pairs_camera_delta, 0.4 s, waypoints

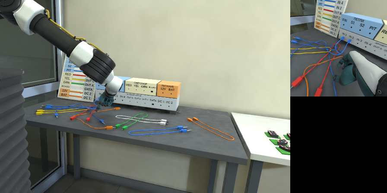R -268 66 1163, -52 83 20, 0 -24 97, 17, tips 16 25 124, 15 69 126, 6 43 74, -10 40 66, -21 39 60. Base. Camera 395, 6 -97 -23

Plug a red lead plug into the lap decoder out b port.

position x=+2 y=+7 z=-47 rotation rx=-0.7 ry=-26.1 rz=+0.4 grip=+1 thumb thumb_x=+1 thumb_y=-1 thumb_z=+0 index index_x=-1 index_y=+0 index_z=+0 middle middle_x=+1 middle_y=-1 middle_z=-1 ring ring_x=+0 ring_y=+0 ring_z=+0 little little_x=+0 little_y=+0 little_z=+0 | base forward=+0 left=+0 turn_left=-0.1
